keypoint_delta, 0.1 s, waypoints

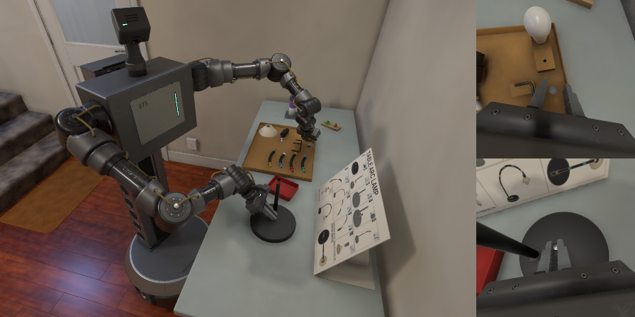R 140 822 685, 66 71 -23, -32 -1 -95, 8. L 392 818 1201, 34 84 43, 78 0 -62, 31. Base. Camera 863, 0 62 79, 100 0 0

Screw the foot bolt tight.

R502502497502500511497500493 L501500499499500500499500500 B500500500
